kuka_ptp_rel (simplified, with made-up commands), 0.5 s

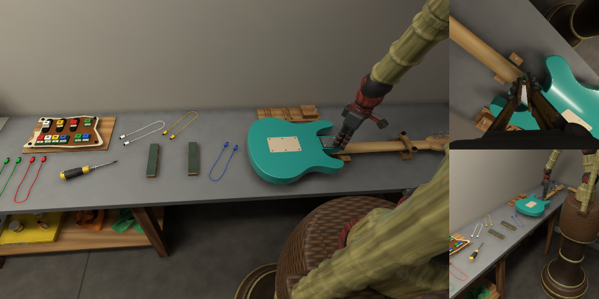R joints 18 20 43 95 0 22 -61, 498 -156 101, 0 0 -100, -68 73 0, 7. Torso joints 392. Base. Camera -89 362 832, 62 -7 -78, -7 -100 3

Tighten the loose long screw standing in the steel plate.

PTP_REL {A1 -0.75, A2 -0.37, A3 0.24, A4 0.46, A5 -0.39, A6 -0.29, A7 62.91}
GRIP(0.4)
